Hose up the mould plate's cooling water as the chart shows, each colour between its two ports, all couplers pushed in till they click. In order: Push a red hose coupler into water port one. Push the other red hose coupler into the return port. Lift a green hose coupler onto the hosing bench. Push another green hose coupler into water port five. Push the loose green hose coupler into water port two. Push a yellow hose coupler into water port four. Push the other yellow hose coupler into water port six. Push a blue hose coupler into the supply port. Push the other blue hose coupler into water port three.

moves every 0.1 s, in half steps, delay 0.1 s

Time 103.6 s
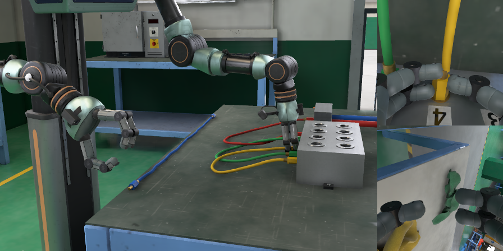C514 R468565453571557459559420491029t500477629i512522631m488523631e354521509 L572598558515599495526501597006t500515630i512496633m488487631e498529606

L497498500
L500498500t500490494i500508493m500508495
Lt500498498i500495497m500500498
L499494501t500505499i500486498m500494499
L496488501t500507500i500485498m500493499
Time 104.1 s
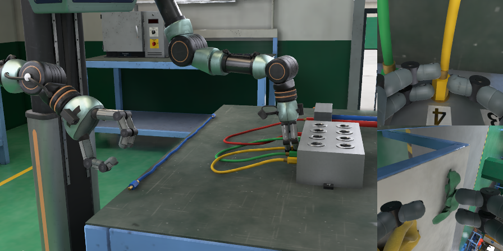C514 R467565453571557459559420491029t500477629i512522631m488523631e354521509 L572598558515599495526501597011t500516629i512490632m488486630e499529606

L492474503t500507501i500487498m500493500
L483444509499498499500t500503501i500494500
L475414517494494497500t500502500i500497500
L472414531482480490500t500502500i500498500m500497500
L475430545470468482500m500498500
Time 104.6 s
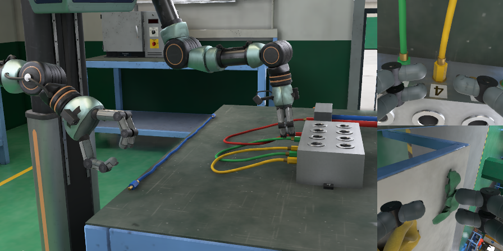C514 R467565453571557459559420491029t500477629i512522631m488523631e354521509 L569585559517598492523503597026t500522629i512479630m488479630e495531609

L479452553462462479500i500499500
L485464550457460481500
L488474547456462485500
L488474547453462488500
L488474547452464489500
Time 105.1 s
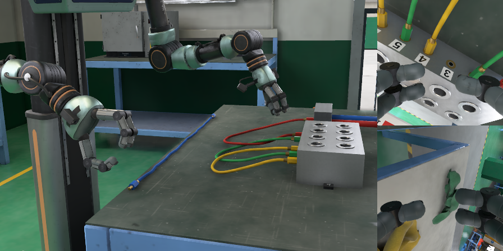C514 R467565453571557459559420491029t500477629i512522631m488523631e354521509 L564573572542585467490540591029t500524630i512477630m488478631e479535641

L488474547449468489500
L486474545448470491500
L488474544449472492500
L489478537455476495500
L492484528466484497500
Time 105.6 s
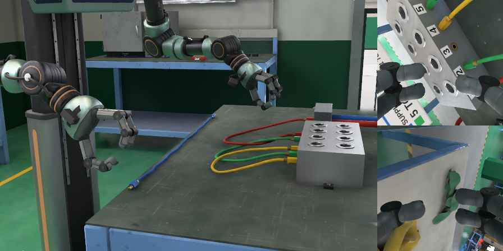C514 R467565453571557459559420491029t500477629i512522631m488523631e354521509 L562566582559562449474575561029t500524630i512477630m488478631e473523670

L494492514480492497500
L499496504493498499500
hold
hold
B500501501
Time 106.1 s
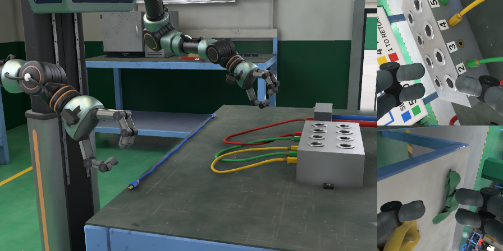C514 R467565453571557459559420491029t500477629i512522631m488523631e354521509 L561565584561557445473580554029t500524630i512477630m488478631e473520675

B498507507
B495520518
B491534531
B487547543
B483556552
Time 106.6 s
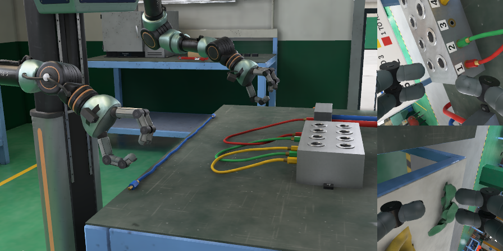C514 R482566468574557465560420496029t500477629i512522631m488523631e365521516 L565565606565558451469580552029t500524630i512477630m488478631e470520691

B482560555
B483559555
B484555552
B486549547
B489539537
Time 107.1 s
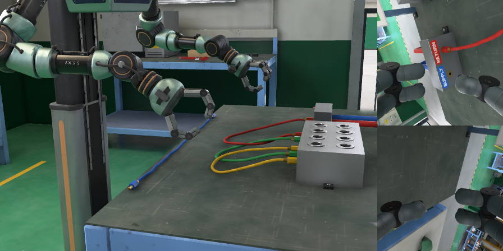C514 R513565514579557479560420508029t500477629i512522631m488523631e388521537 L568565665573557464459580544029t500524630i512477630m488478631e458520728

B493524523
B497511511
hold
hold
hold
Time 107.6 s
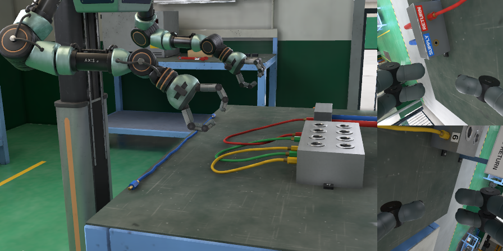C514 R518565524580557483559420510029t500477629i512522631m488523631e393521541 L566565677575557467458580543029t500524630i512477630m488478631e454520735

hold
hold
hold
hold
hold
